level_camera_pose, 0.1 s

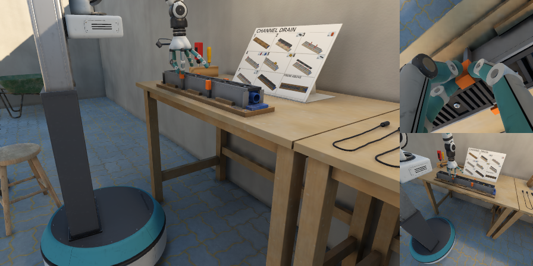R -86 138 1255, 3 100 -2, 85 -2 53, 154, tips 0 -20 147, 16 -5 150, 69 95 129, -68 95 130, -16 -5 150. Base. Camera 1100, 0 34 94, 100 1 0
R479535564503600498585498553154t500500500i500500500m500500500r500500500l500500500 B500500500

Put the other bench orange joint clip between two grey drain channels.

R479536564503600499585498553154i492500497r499501500l509501496
